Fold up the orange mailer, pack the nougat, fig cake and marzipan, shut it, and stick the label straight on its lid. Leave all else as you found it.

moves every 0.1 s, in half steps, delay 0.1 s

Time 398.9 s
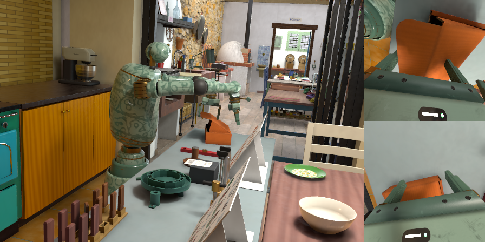C512 R598619801521598499492500400100e530563759 L553617821493599486600506493110e533568897

R514574526500500494500
R508584512500500494500
R503558503498500496500
R500522503
hold
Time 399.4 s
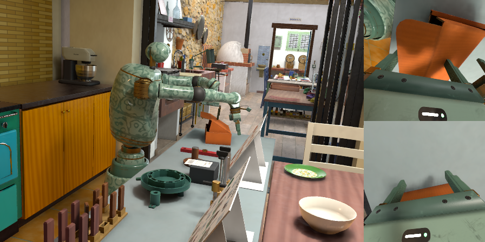C512 R601635806524597498492500400100e529573766 L553617821493599486600506493110e533568897

hold
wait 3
R500500500
hold
hold
hold
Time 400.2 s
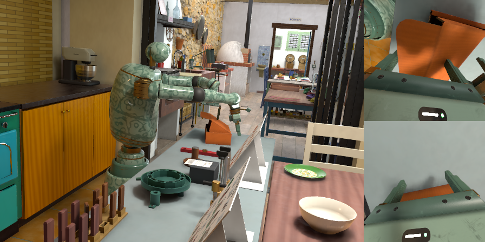C512 R601635806524597498492500400100e529573767 L553617821493599486600506493110e533568897

R463506505502496513500 L496506499502498504500
R431512510503494524500 L494510497502494507500
R445510507501496520500 L500510497502494504500
L508510500500498494500
L511516499499500480500
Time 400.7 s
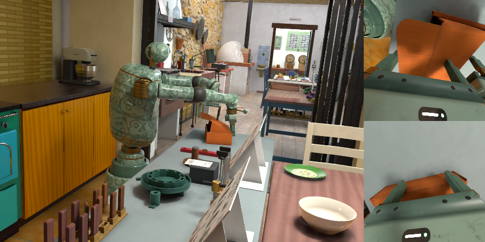C512 R592637808513599499495500400101e530572762 L553619821496599486600503495110e533568897

L514524499499498469500
L520526499500498467500
L527524500499498472500
L533522500499498480500
L537522501499498486500
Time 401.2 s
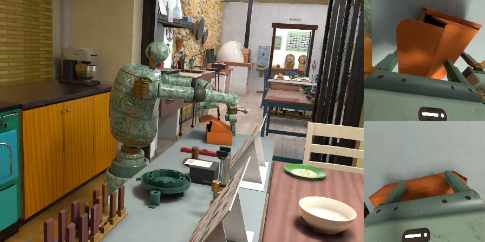C512 R592637807513599499495500400100e529572763 L557622821521597485597478495110e532572900

L533520500499498480500
L530516500502498474497
L528510499513494480500
L527506500525490490497
L515508498520492510500
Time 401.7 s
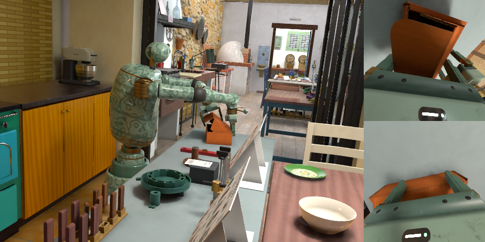C512 R592637808513599499495500400100e530572762 L564625821539592494592461496105e533572896

R499496501 L499512499511496529497
R514476499500500494500 L489516503505498539500
R531454493499498489497 L483526504504498547500
R527454473498492487500 L473534503504498555497
R513466455495484493497 L463542505506498559500
